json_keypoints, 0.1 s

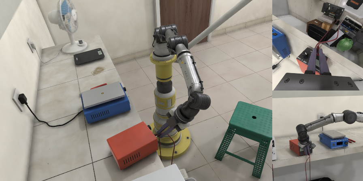R 572 202 36, 13 -56 -82, 49 75 -43, 8. Camera 1047 414 701, -66 -41 -63, -44 89 -12
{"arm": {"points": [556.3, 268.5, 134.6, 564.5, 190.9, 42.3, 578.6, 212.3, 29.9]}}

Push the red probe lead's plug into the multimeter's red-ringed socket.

{"arm": {"points": [556.4, 268.6, 134.7, 566.5, 194.1, 40.6, 576.6, 209.3, 31.8]}}
